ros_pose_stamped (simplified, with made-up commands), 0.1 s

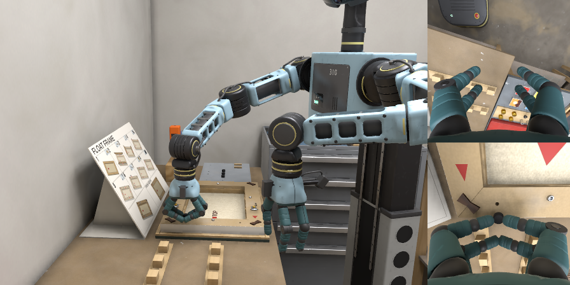R 537 -4 31, 0 0 -100, -96 29 -1, 10, tips 19 -14 108, 19 13 108, -19 6 108, -19 -7 108. L 391 337 136, 0 0 -100, 0 100 0, 59, tips 18 38 131, 19 -38 131, -19 -38 131, -19 38 131. Base. Camera 716 1031 503, -24 -95 -22, -97 24 1
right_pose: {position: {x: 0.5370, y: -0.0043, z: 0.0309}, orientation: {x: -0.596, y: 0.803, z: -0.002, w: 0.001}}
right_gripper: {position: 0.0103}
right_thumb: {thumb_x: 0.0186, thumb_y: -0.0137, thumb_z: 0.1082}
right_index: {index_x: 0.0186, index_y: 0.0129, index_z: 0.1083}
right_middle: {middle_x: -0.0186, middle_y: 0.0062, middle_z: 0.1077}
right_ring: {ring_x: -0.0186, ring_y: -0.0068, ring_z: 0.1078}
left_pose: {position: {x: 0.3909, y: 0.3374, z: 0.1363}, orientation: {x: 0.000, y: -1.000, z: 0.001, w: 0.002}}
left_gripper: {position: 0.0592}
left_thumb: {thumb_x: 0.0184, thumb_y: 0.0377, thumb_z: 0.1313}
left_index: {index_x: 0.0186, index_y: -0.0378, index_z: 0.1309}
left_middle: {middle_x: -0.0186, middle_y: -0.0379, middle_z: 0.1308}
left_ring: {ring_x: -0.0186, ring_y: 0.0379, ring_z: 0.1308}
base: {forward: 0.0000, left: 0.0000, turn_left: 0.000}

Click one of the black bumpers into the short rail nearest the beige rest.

right_pose: {position: {x: 0.5369, y: -0.0054, z: 0.0310}, orientation: {x: -0.596, y: 0.803, z: -0.002, w: 0.001}}
right_gripper: {position: 0.0000}
right_thumb: {thumb_x: 0.0186, thumb_y: -0.0124, thumb_z: 0.1074}
right_index: {index_x: 0.0186, index_y: 0.0103, index_z: 0.1073}
right_middle: {middle_x: -0.0186, middle_y: 0.0046, middle_z: 0.1069}
right_ring: {ring_x: -0.0186, ring_y: -0.0057, ring_z: 0.1066}
left_pose: {position: {x: 0.3908, y: 0.3370, z: 0.1365}, orientation: {x: 0.000, y: -1.000, z: 0.002, w: 0.002}}
left_gripper: {position: 0.0596}
left_index: {index_x: 0.0186, index_y: -0.0384, index_z: 0.1310}
left_middle: {middle_x: -0.0186, middle_y: -0.0382, middle_z: 0.1308}
left_ring: {ring_x: -0.0186, ring_y: 0.0382, ring_z: 0.1309}
base: {forward: -0.0001, left: 0.0000, turn_left: 0.000}
